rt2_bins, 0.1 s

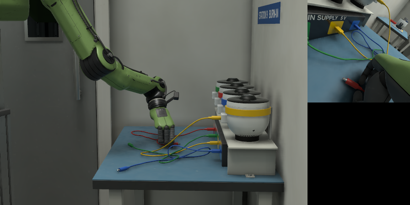R 311 -482 -5, 4 -5 -100, -78 -63 0, 7, tips 18 31 106, 18 63 108, 6 43 74, -10 40 66. Base. Camera -1155 -1157 406, 88 44 -16, 44 -90 -1

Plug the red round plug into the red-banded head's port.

0 128 128 128 128 128 128 240 128 130 128 128 127 128 128 128 128 128 128 128 128 128 128
